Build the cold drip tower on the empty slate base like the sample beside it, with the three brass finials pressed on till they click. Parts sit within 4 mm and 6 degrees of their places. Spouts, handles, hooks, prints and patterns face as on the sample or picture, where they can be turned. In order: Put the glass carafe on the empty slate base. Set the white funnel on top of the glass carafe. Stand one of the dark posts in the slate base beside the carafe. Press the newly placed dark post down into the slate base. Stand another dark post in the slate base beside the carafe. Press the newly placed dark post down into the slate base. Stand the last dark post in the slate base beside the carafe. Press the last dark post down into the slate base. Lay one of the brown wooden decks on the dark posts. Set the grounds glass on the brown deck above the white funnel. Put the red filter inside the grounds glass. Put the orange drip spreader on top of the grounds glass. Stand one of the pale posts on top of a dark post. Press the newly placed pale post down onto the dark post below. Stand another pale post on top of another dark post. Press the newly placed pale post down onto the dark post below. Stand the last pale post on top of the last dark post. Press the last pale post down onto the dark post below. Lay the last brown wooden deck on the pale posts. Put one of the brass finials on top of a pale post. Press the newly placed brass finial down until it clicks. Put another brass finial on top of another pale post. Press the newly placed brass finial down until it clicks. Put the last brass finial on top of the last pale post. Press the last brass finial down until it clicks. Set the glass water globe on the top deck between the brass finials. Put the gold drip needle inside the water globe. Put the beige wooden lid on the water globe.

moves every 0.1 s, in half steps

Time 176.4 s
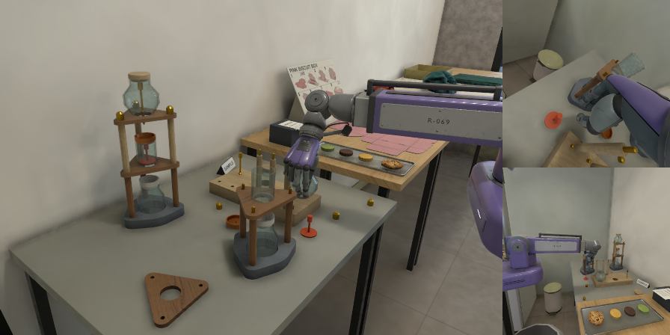C523 R543618475500600500453500412017t515532622i524563623m506564623r491531578l482532570e574566489

R530528497500468500500t500495500i500505500
R525536496500464500500i500502500m500502500
R517544496500462500500
R508542497500472500500
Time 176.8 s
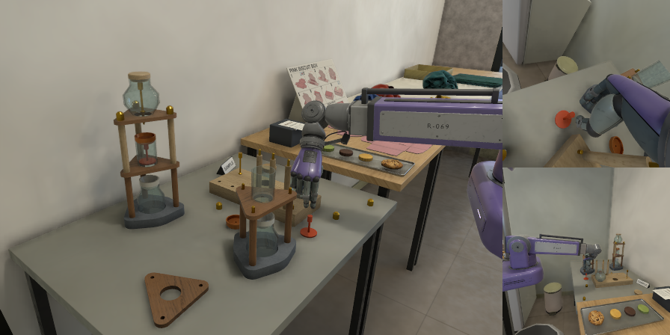C523 R547626474500600500476500403023t515529622i524566623m506567623r491531578l482532570e572572490

R504534498500486500500
R503522500
R501508501500498500500
hold
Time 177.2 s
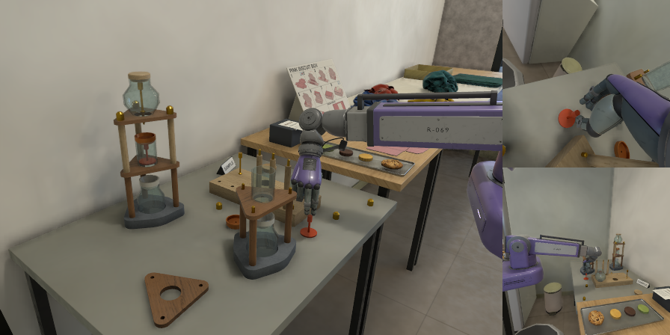C523 R547630474500600500480500402023t515529622i524566623m506567623r491531578l482532570e571576490

hold
hold
R503506500
R504512501
R504522501
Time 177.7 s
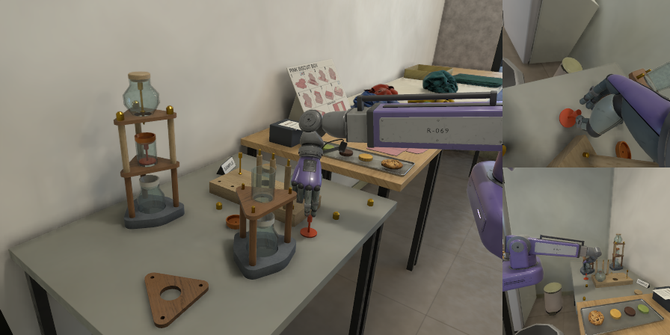C523 R547631474500600500480500402023t515529622i524566623m506567623r491531578l482532570e571577490

R504528501
R503526500
R501518501
R500510500
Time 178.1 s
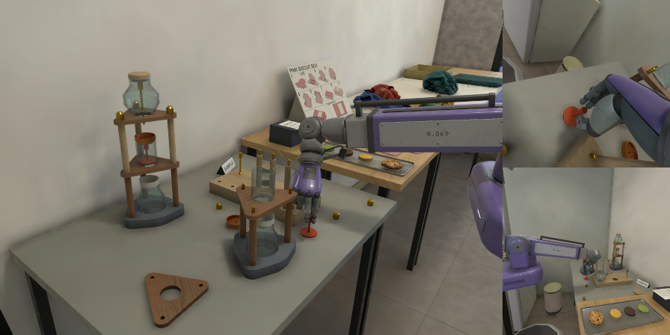C523 R548636474500600500480500402023t515529622i524566623m506567623r491531578l482532570e571581490

hold
hold
Rt500501501i500497500m500498500
Rt500505500i500494499m500494499
Ri500494499m500494500
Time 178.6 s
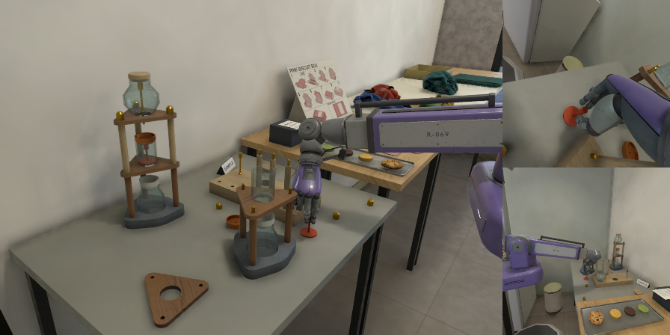C523 R548637474500600500480500402019t515530622i524563623m506564623r491531578l482532570e571582490

Rt500505500i500496499m500495500
Rt500504500m500496500
Rt500504500
hold
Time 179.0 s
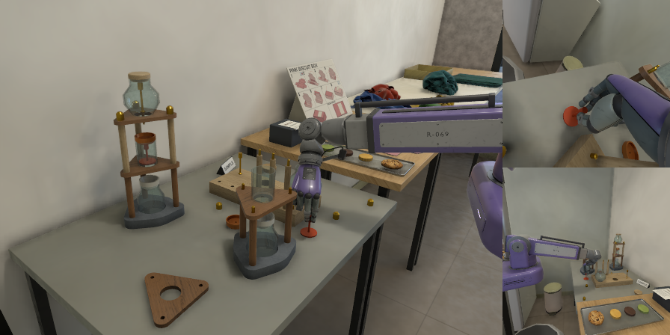C523 R548637474500600500480500402009t515535622i524559622m506559623r491531578l482532570e571581490

Rt500499500
Rt500499500
Rt500504499i500504501m500498499
Rt500508497i499502500m500496498r500499496l501500497
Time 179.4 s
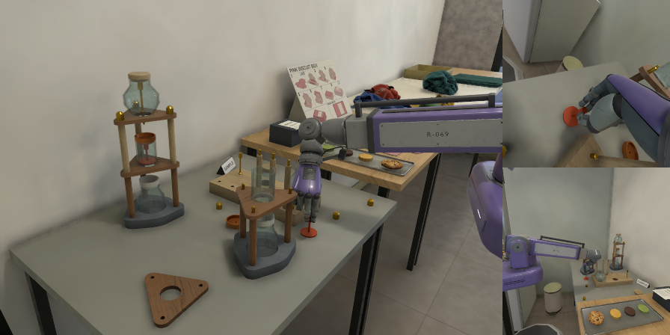C523 R548637474500600500480500402009t515535622i524560622m506559623r491531578l482532570e571581490

Rt500507498m500497499l502499496
Rt500505499r500499496
Rt500504499m500496499r500499496l501499496
Rr500499496l501500497
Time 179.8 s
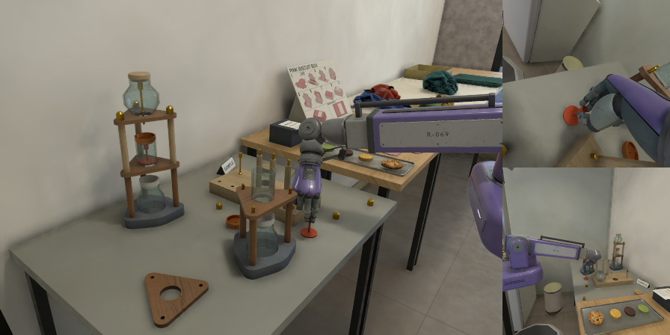C523 R548637474500600500480500402008t516538622i523561622m506559623r492530574l483531566e571581490

Rr500499496l501500497
Rm500496498r500499496l501500498
Rt499505498r500500496l501500498
R501492501
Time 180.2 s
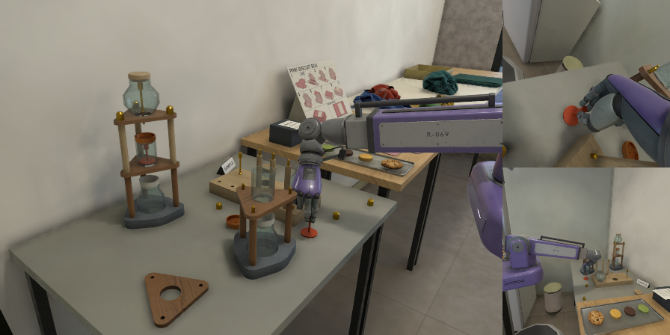C523 R548637474500600500480500402008t516538622i523561622m506559623r492529569l483531561e571581490

R500480500500502500500m500495498r500500497l501500499
R490464502500510500500i500499500r500500497
R473450502500524500500r500500497l501500499
R458438505500534500500t500506498r500500497
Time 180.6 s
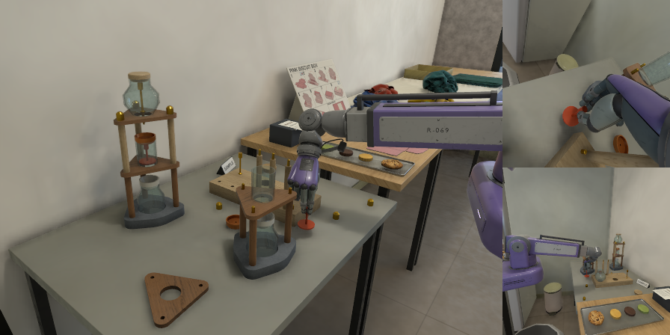C523 R544629475500600500470500405007t516538622i523561622m507559623r492529567l483531560e571576490

R451430503500538500500t500507497i500499500m499494497r500500496l500500499
R448426504500540500500t500509497i500498500m499493497l500500499
R450426501500540500500t500510497i500497500l500500499
R452428502499540501500r499500497
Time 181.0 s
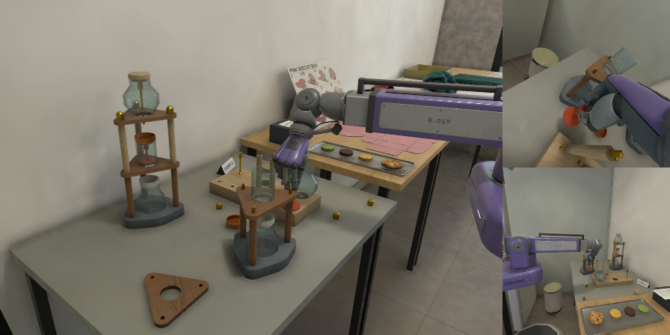C523 R534614475501600500445501417006t516539622i523560622m506558623r492529565l483531558e568565489

R449426502500540503500t500510496i500497499m500492496l501500499
R449424502501540501500i499496499m500491497
R452426499500538500500t499508497i499496499m500494498
R450424498499536501500t499509496m499492497r500500499
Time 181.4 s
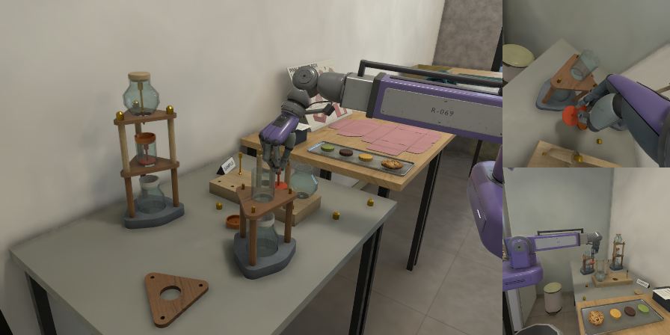C523 R523600475501600500424501435005t516539622i523561623m507556623r492529564l483530556e565553486

R446416494499536501500i499495499m499494497
R446412488501530501500t499509497
R447412481501522501500m500495498
R456416468499506501500t499508497m500496498
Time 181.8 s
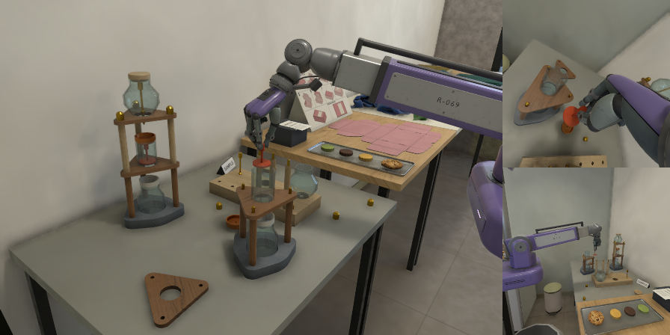C523 R512583472501600500414501450005t516538622i523560622m506556622r492529564l483530556e558539481

R470422450499488501500t500507498i500498500m500497499
R489434433499474501500t499506498l501500501
R509452419500468500500t499505498m500498499r500501500l501500503
R524478418500468500500t499504499i500499500m500498499r499501502l501501504
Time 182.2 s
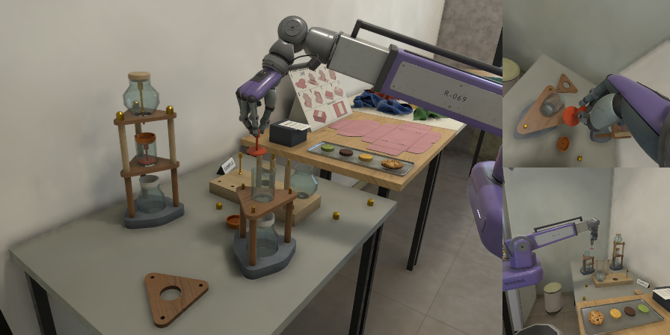C523 R510571458500600501423501436006t515538622i524561622m506556623r492529565l483530558e552528473

R530504424499470501500t499503499r499501503l501501505
R523522445499476501500m500499500r499500503l501501505
R516528471499486499500t499502499i499500500r500500503l500500505
R508524488499494499500r500500503
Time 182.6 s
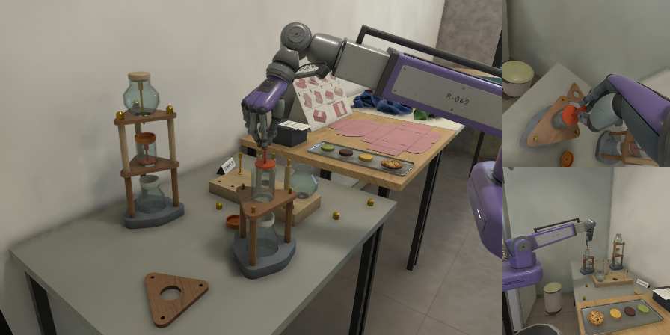C523 R514575448500600500433501426007t515538622i523561623m506557623r492530570l482531563e553531466

Rt500502499r500500502l500500504
Ri500499500
Rt500503499i500498500m500498499
Rt500504499m500497499r500500499l501501500
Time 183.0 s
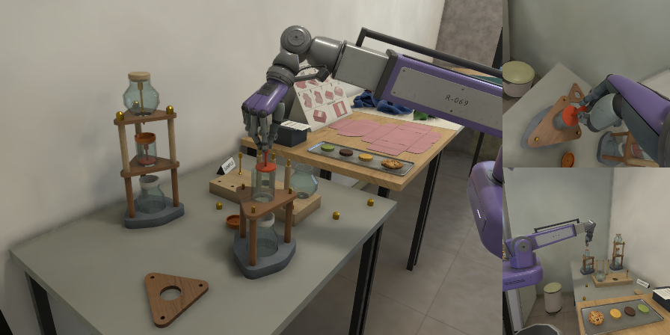C523 R514576448500600500433500425007t515538622i523561623m506557623r492530572l482531565e554532466

Rr500500498
Rr500500497l501500499
Rm500498499l501500499
Rt500503499i500499500m500499499
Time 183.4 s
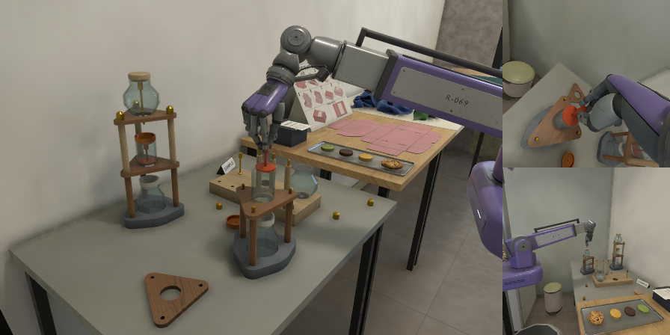C523 R514576448500600500433500425006t515538622i523561623m506556623r492530571l483531563e554532466

R501498501t500502499r500500499l501500501
R499502501r500500501l501500502
R497506503
R499512501t500504499i500498500
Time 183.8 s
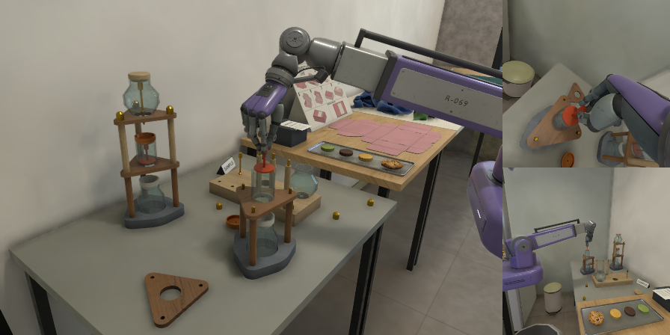C523 R513577448500600500433500425007t515537622i524561623m506557623r492530572l483531564e553533466

R501516501t500506498i499497499m500497499r499500498l501500500
R503522500r499500496l501500498
R504528501r500499496
R504540501r500499496l501500498
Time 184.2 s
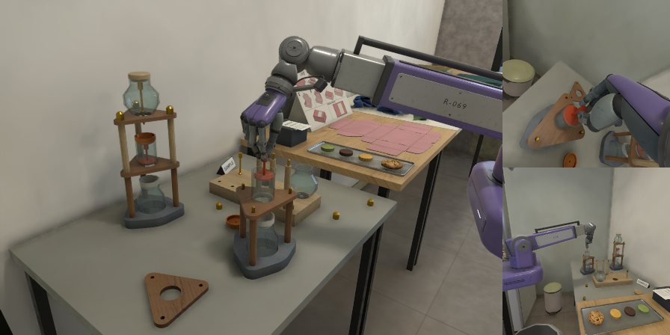C523 R514583448500600500433500425006t516538622i523561622m506556623r492529569l483531562e553537466

R506548500t500506498i500496499r500500496l501500498
R504546498t500507498m500497499l501500498
R504536498t500506498r500500498l500500499
R503518500t500502500i499499500m500499500r500500501l500500501
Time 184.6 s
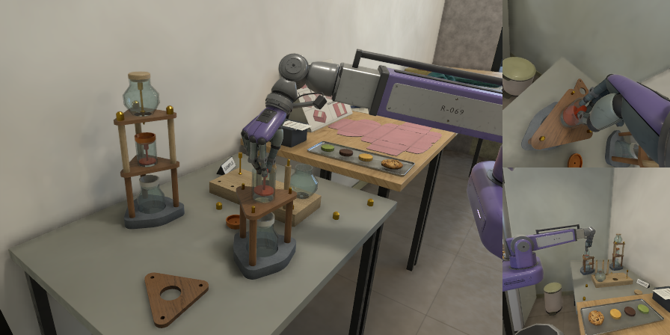C523 R514591448500600500433500426005t516538622i524561622m506556623r492529567l482530560e554544465

Rt500499500i499501500m500501500
hold
Rt500499500i500501500m500501500
Rt500499500i500501500m500502500
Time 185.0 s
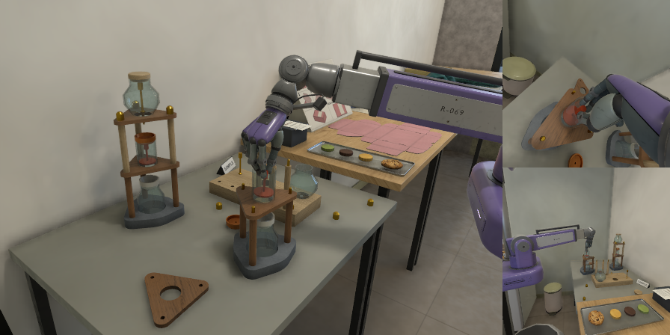C523 R514592448500600500433500425008t516537622i523563623m506558623r492529568l482530561e554545465

Rt500498500i500502500m500502500
hold
Ri500500499
Rt500498500i500499500
hold
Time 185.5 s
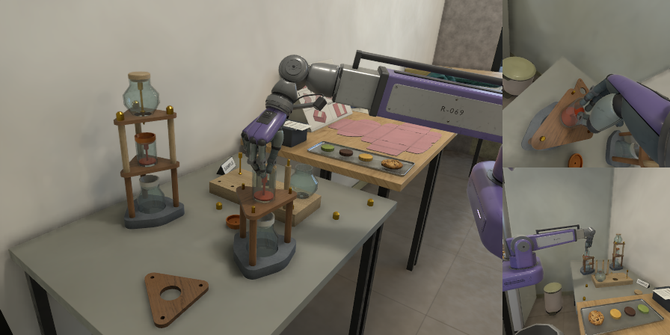C523 R514591448500600500433500425011t515536622i523563622m506559623r492529568l482530561e554545465

Rt500498500
Rt500498500i500498500
Rt500498500
Ri500498500
Ri500498500
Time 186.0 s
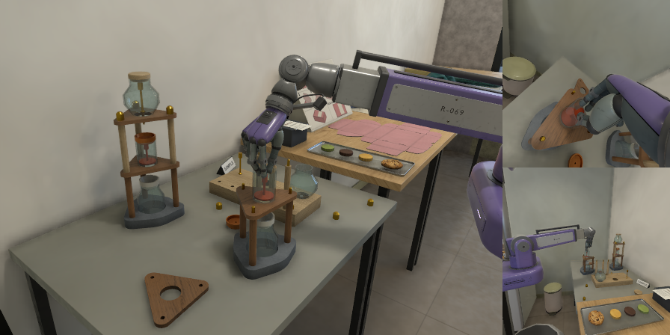C523 R514591448500600500433500425011t515535621i523561622m506559623r492529568l482530561e554545465

R501492501i500498500
R501480501
R500466503t500496501i500502500m500503500r500500501l500500502
R499454504t500493501i501508501m500509500r500500504l500501505
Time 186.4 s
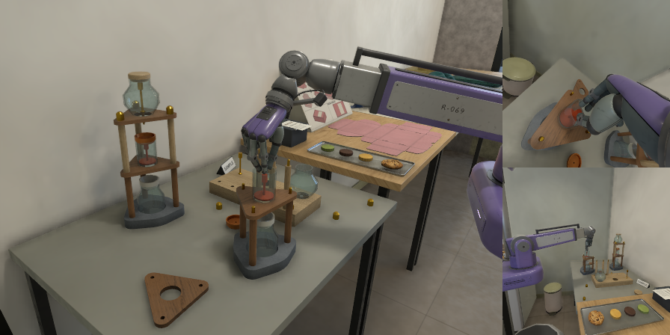C523 R514588448500600500433500425012t515533622i523560622m506560623r492529569l482530561e554542465

R486454512500498500500t500490500i501512501m500512500r499500505l500501506
R467464524500496500500t500489500i500512501m500512500r499500505l500501506
R442488533500494500500t500489500i500513500m500511500r499501503l500501505
R424514538500494500500t500489500i500511499m500511500r500501502l500501502
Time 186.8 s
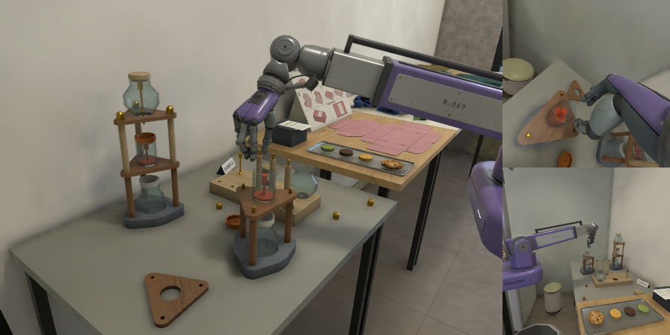C523 R508582452500600500435500424039t515521622i524575624m506575623r491530575l482531568e547536469

R420542540500492500500t500488500i500511499m500511500r500501502l500501502
R422566540499488501500t500488500i500511499m500511500r500501502l501501502
R435582538500484503500t500490500i500508500m500509500
R445592536501482501500i500505500
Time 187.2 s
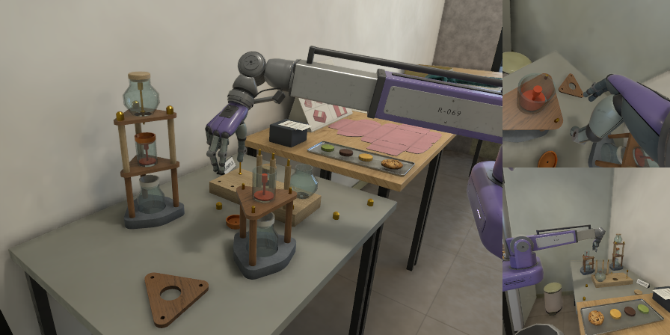C523 R492594460500600500442500419067t515506622i524589623m506589623r491531578l482532570e529546478

R455596534501480501500i500502500l500500501
R460600534500478500500
R470594535499474501500
R482582535500472503500
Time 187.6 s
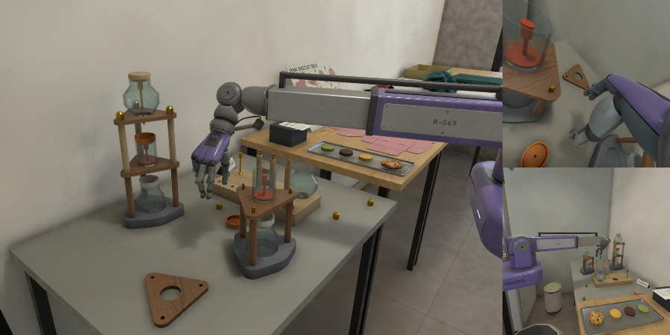C523 R484614467501600500455500411072t515504622i524591623m506591623r491531578l482532571e517563486

R493568531501468501500
R502554527500466500500
R510546528500462500500
R517540529500460500500
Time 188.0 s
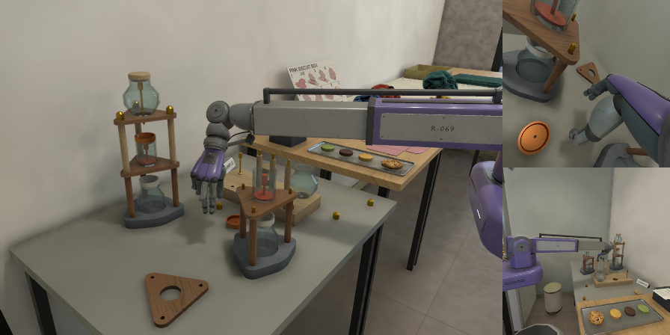C523 R483626472500600500477500403072t515504622i524591623m506591623r491531578l482532571e510574492

R521532527500460500500
R524526525500460500500
R524520522500460500500
R526518522501460499500
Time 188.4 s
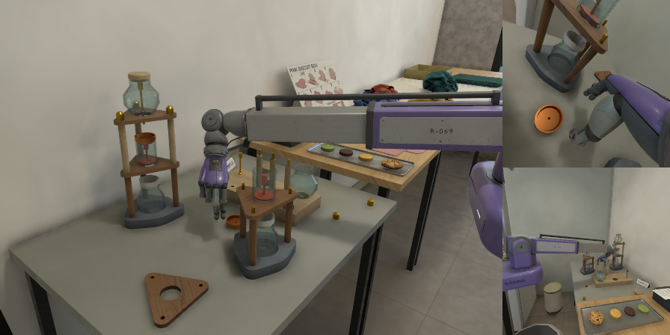C523 R487633477500600499505499400072t515504622i524591623m506591623r491531578l482532571e506580497

R529516521501460499500
R532514521500460500500
R532510521500460500500
R532508521500460500500
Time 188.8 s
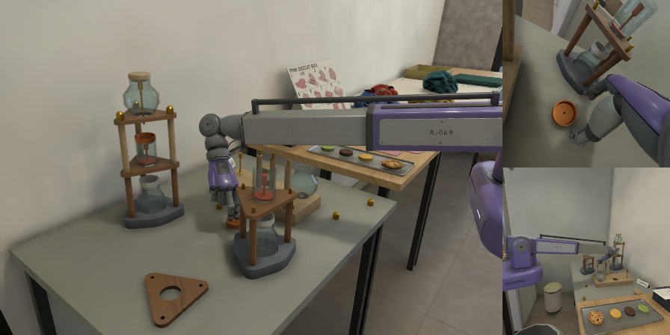C523 R493636482500600499533500406072t515504622i524591623m506591623r491531578l482532571e504582498

R526510516501468499500
R519516509501480499500
R510516504
hold
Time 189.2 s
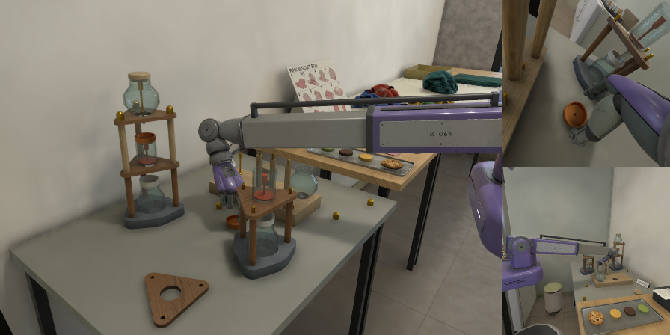C523 R497639484500600500547500412072t515504622i524591623m506591623r491531578l482532571e503585498

hold
hold
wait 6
R504504501
R503510503
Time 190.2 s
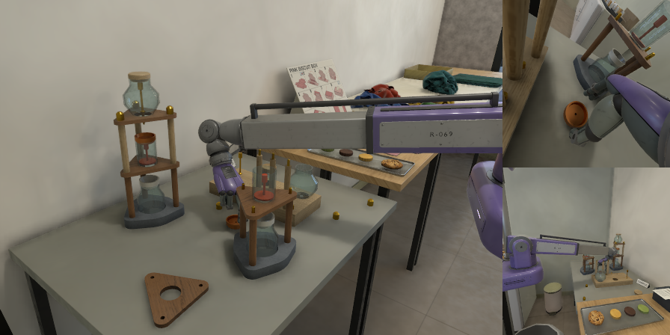C523 R497640484500600500547500412072t515504622i524591623m506591623r491531578l482532571e503586498

R503520503
R501526501
R503526500
R503518500
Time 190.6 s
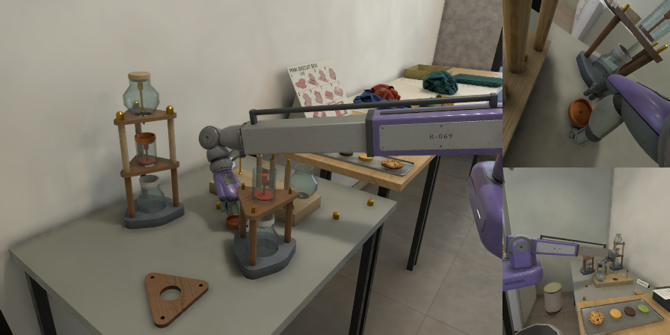C523 R497645484500600500547500412072t515504622i524591623m506591623r491531578l482532571e503590498

R503508500500498503500
hold
R501498501500500500500
hold
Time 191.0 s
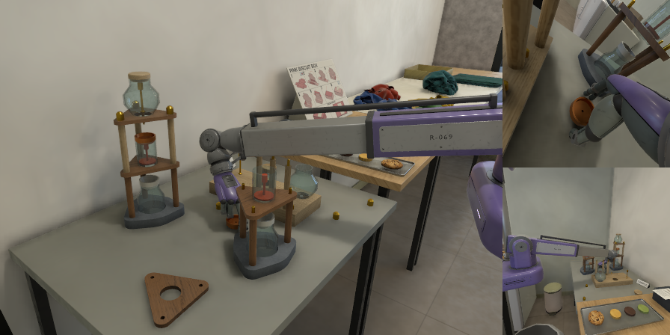C523 R497646484500600500548500412072t515504622i524591623m506591623r491531578l482532571e504591498

hold
Rt500504500i500497501m500497500
Rt500506500i500495501m500495500
hold
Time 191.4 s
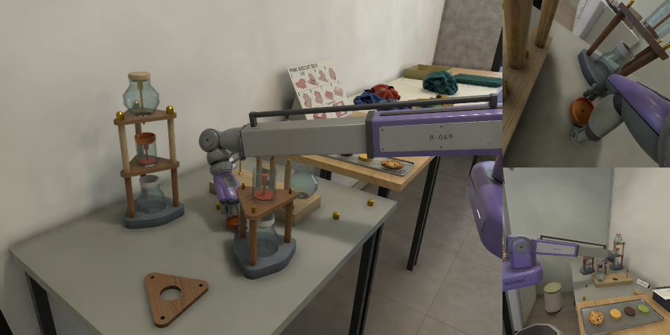C523 R497646484500600500548500412064t515508622i524587623m506587623r491531578l482532571e503591498

Ri500498500m500495500
Rm500495500
Rt500501500m500495500
Rt500502500i500504500m500495500
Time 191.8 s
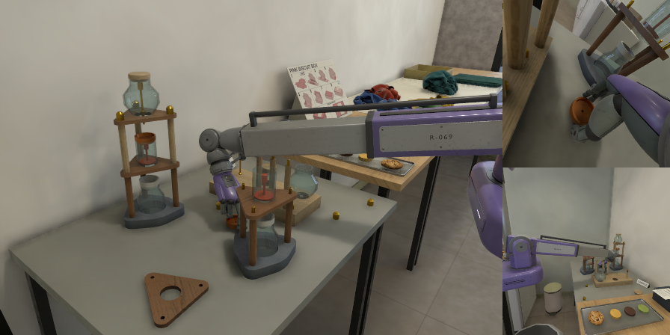C523 R497646484500600500548500412059t515510622i524586623m506582623r491531578l482532571e503591498

Rt500503500m500495500
Rt500504500m500494500
Ri500502500m500497500
Ri500499500m500498499r500500499l501500500
Rt500508499i500497501m500496499r500499496l501500497
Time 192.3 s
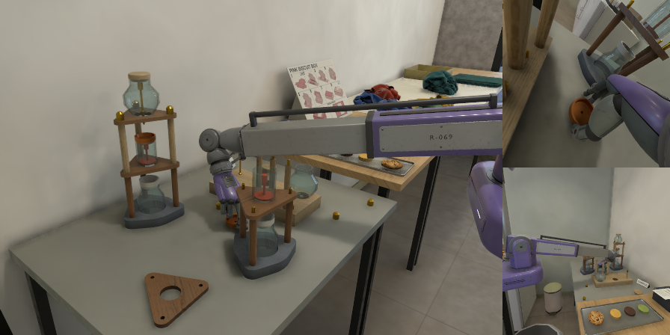C523 R497646484500600500548500412057t516512622i524590623m506578623r491531578l482532570e503591498

Rt500510499i500496501m500495499l502499496
Ri500496501m500493499r500499496l502499496
Rr500499496l502500496
Rm500492498r500499496l501499496
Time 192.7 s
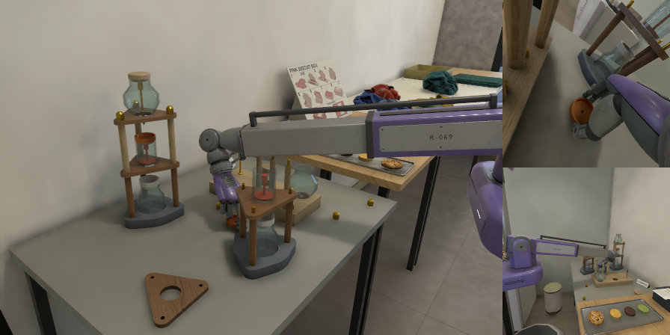C523 R497646484500600500548500412053t516514622i524585623m506579623r492530574l483531565e503591498

R501492499r500499496l501499496
R500482497r500499496l501499496
R493474490500510500500r500499496
R479472481500524500500r500499496l500500498
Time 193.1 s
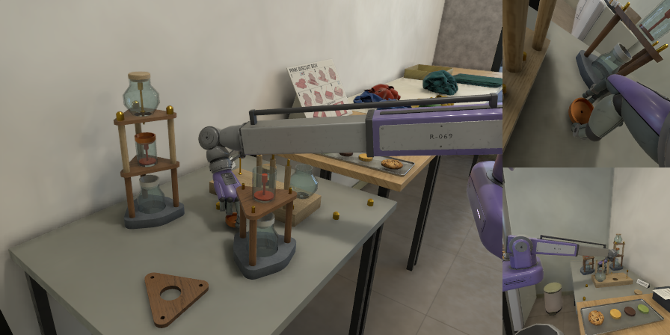C523 R496644483500600500546500411053t516514622i524585623m506579623r492529570l484530560e503589498

R469472474499534501500r500499496l500501498
R465470470499538501500
R466468469500540500500t499508498r500500496l500501499
R468466467501540501500
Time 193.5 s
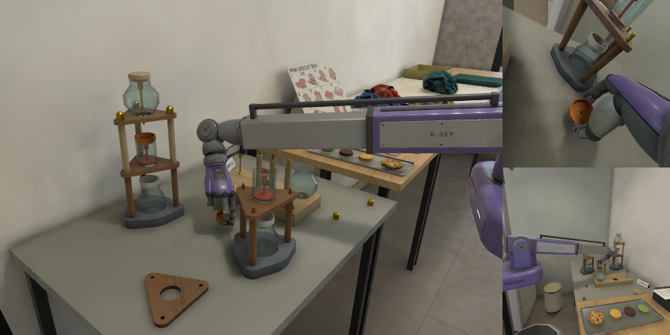C523 R489638478500600500522500402053t516514622i524585623m506579623r492528566l483531557e503584496

R469464469500540503500
R472462469499540501500
R473460470499540501500
R475456468500540500500
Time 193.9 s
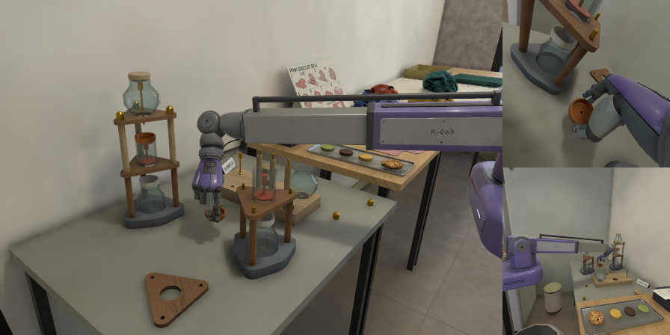C523 R482631471500600500494500400053t516514622i524585623m506579623r492528565l483531557e504578491

R480450468500540500500
R483446468499540501500
R492436471500538503500
R499428472500536503500
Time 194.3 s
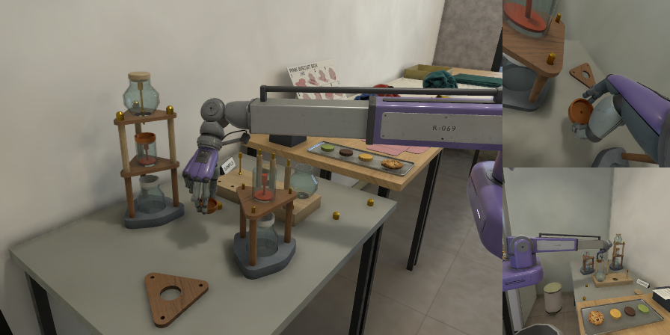C523 R479621465500600500467500406053t516514622i524585623m506579623r492528565l483531557e508569485

R513416471500534500500
R526402472500532500500
R541394473499530501500
R553394475499526501500
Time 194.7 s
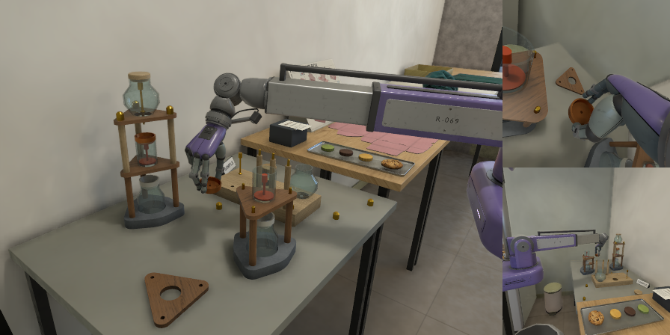C523 R483602459500600501446500416053t516514622i524585623m506579623r492528565l483531557e519553478

R566400476500522500500
R576410477500518500500
R587426477500516500500
R597442475499512499500
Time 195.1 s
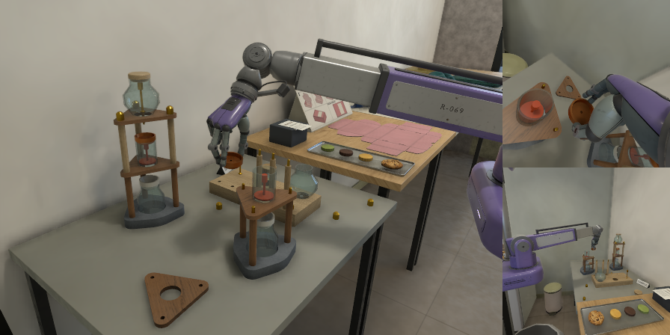C523 R497584454500600501435500424053t516514622i524585623m506579623r492528565l483531557e536538471

R592468474
R578496474
R557518479
R533528487
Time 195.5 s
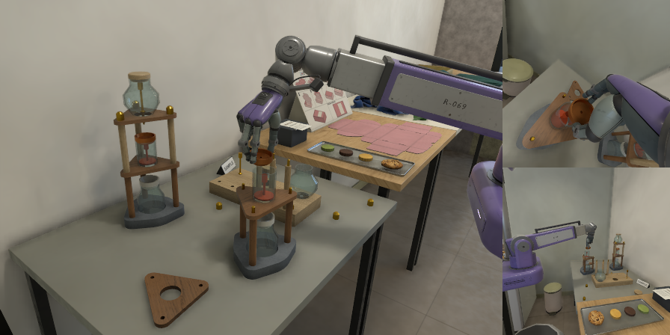C523 R513582449500600500433500426053t516514622i524585623m506579623r492528565l483531557e552537466

R513522495500498500500
R503510500
hold
hold
hold
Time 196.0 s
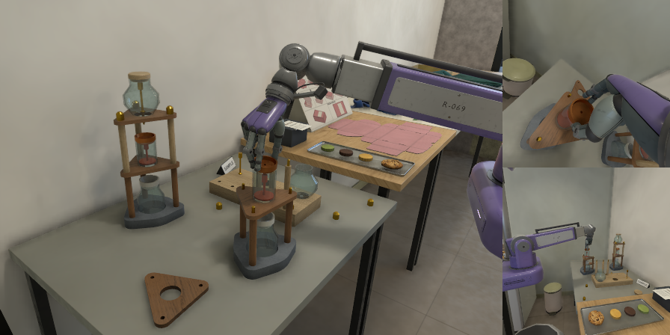C523 R514585448500600500434500425053t516514622i524585623m506579623r492528565l483531557e554540465

hold
R501498501494500497500
R500498503488500495500
R497498503484500494500
R497498503484500494500
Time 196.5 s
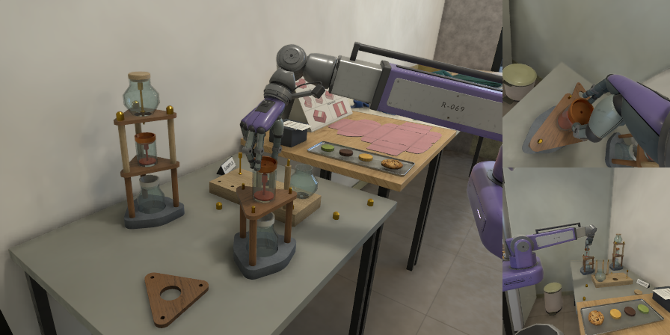C523 R514585448503600494434497425053t516514622i524585623m506579623r492528565l483531557e552541468

hold
R501498501497500497500
R503498500499500499500
hold
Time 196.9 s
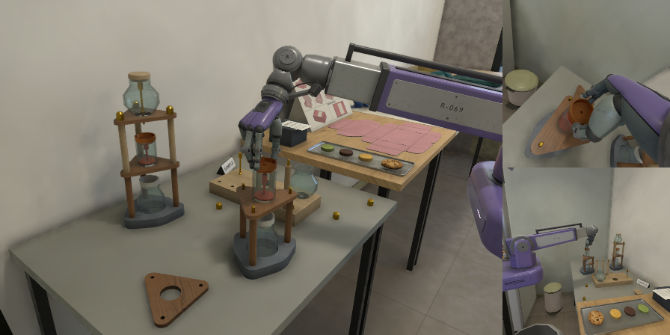C523 R513585448505599490434496425053t516514622i524585623m506579623r492528565l483531557e551541470

hold
R504504501
R504510501
R504514501
